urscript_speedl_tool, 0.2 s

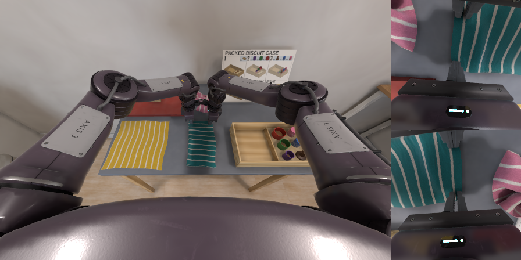R 84 614 464, -7 100 0, 1 0 100, 7. L -24 614 469, 7 100 0, -1 0 -100, 0. Base. Head 0 56. Camera 629, 0 83 55, 100 0 0

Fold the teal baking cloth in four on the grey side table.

speedl(in_tool([0.000, 0.000, 0.000, 0.00, 0.00, 0.00]), a=5) # right
rq_move(242) # right
speedl(in_tool([0.001, 0.003, -0.007, 0.01, 0.02, 0.00]), a=5) # left
rq_move(245) # left
set_base([0.000, 0.000, 0.00])
set_head([0.00, 0.00])
